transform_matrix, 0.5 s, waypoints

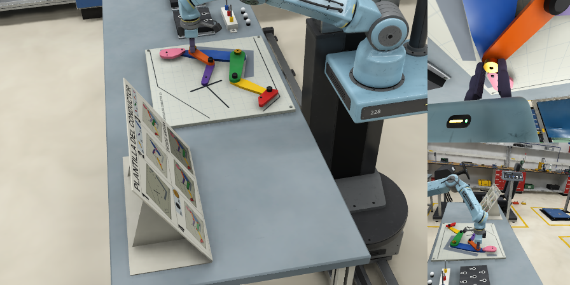R -274 -534 47, 0 0 -100, 99 -14 0, 23. Base. Camera 1469 -709 1061, -76 10 -64, 17 98 -5
matrix: 0.136 0.991 -0.003 -0.274 0.991 -0.136 -0.002 -0.534 -0.002 -0.002 -1.000 0.047; gripper: 0.023
base: 0.000 0.000 0.000

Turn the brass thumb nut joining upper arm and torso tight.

matrix: 0.958 0.288 -0.004 -0.281 0.288 -0.958 0.005 -0.543 -0.002 -0.006 -1.000 0.046; gripper: 0.000
base: 0.000 0.000 0.001
